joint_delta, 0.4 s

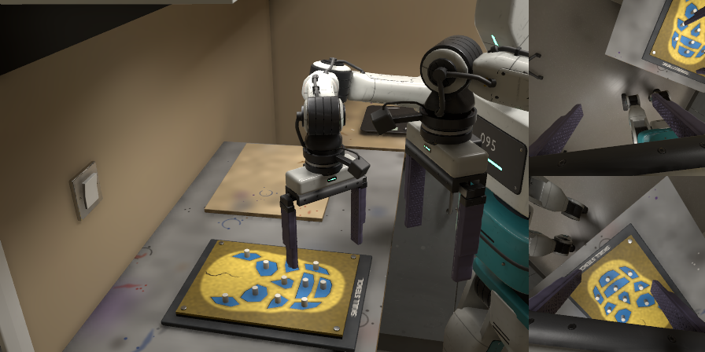R joints 102 11 -85 82 101 -98 -32, 458 0 148, 0 0 -100, 97 25 0, 128. L joints 152 45 -122 103 133 -98 49, 374 234 289, 0 0 -100, 0 -100 0, 128. Torso joints 370. Base. Camera 754 873 779, -19 -87 -46, -97 24 -6

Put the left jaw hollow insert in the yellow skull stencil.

done
